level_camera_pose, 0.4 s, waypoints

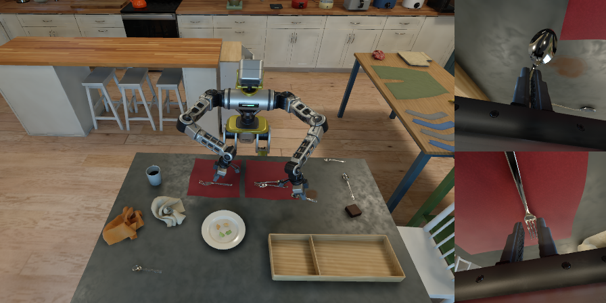R -77 1146 1020, -39 92 3, -6 0 -100, 20. L 392 1127 865, 41 90 -11, 26 0 97, 5. Base. Camera 1210, -1 68 73, 100 1 0
R481786505461592503494500400020 L598782466541590489526500597005 B500500500

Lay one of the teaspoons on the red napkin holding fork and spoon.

R479783504472596502494500400020 L584779479542590492520500598004
